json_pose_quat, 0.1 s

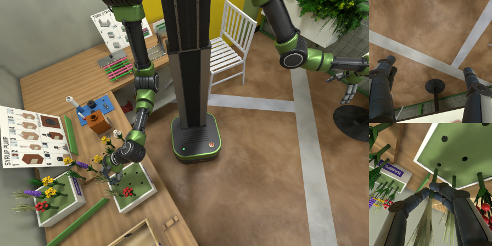R 536 -465 162, 36 -45 -82, 41 86 -29, 1, tips 0 -9 145, 12 6 146, -12 11 147. L 253 740 190, 0 0 -100, -100 0 0, 126, tips 0 75 145, 12 -74 147, -12 -74 147. Base. Camera 751 -83 942, -51 0 -86, 13 99 -8
{"right": {"position": [0.536, -0.465, 0.162], "rotation": [0.227, 0.172, 0.938, -0.198], "gripper": 0.001, "thumb": [0.000, -0.009, 0.145], "index": [0.012, 0.006, 0.146], "middle": [-0.012, 0.011, 0.147]}, "left": {"position": [0.253, 0.740, 0.190], "rotation": [0.001, 0.707, -0.707, 0.000], "gripper": 0.126, "thumb": [0.000, 0.075, 0.145], "index": [0.012, -0.074, 0.147], "middle": [-0.012, -0.074, 0.147]}, "base": [0.000, 0.000, 0.000]}

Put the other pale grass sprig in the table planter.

{"right": {"position": [0.536, -0.465, 0.156], "rotation": [0.228, 0.172, 0.938, -0.197], "gripper": 0.000, "thumb": [0.000, -0.007, 0.144], "index": [0.012, 0.007, 0.146], "middle": [-0.012, 0.007, 0.146]}}
